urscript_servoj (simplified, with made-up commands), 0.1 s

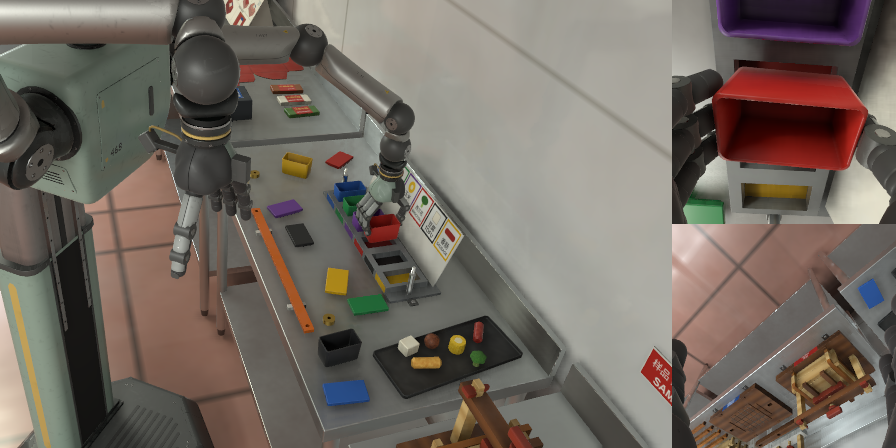R joints -15 146 35 102 -84 54 41, 456 -311 549, 0 0 -100, 0 100 0, 126, tips 0 -75 145, 23 74 147, 0 74 147, -23 74 147. L joints 85 56 -111 71 -66 5 -35, 549 484 84, 0 0 -100, 78 63 0, 80, tips 0 52 145, 23 -46 147, 0 -46 147, -23 -46 147. Torso joints 821. Base. Camera 797 -956 1101, -20 79 -58, 94 32 11
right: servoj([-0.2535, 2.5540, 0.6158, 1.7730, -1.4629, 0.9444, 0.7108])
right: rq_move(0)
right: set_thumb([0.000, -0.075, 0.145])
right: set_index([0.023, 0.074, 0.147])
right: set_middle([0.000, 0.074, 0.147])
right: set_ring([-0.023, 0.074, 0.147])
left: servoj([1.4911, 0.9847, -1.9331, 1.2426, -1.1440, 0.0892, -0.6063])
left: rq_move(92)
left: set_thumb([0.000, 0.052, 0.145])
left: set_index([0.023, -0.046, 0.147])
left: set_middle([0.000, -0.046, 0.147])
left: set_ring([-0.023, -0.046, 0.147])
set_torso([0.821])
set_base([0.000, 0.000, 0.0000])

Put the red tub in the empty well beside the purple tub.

left: servoj([1.4833, 0.9836, -1.9308, 1.2446, -1.1395, 0.0862, -0.5944])
left: rq_move(122)
left: set_thumb([0.000, 0.042, 0.145])
left: set_index([0.023, -0.039, 0.146])
left: set_middle([0.000, -0.040, 0.147])
left: set_ring([-0.023, -0.040, 0.147])
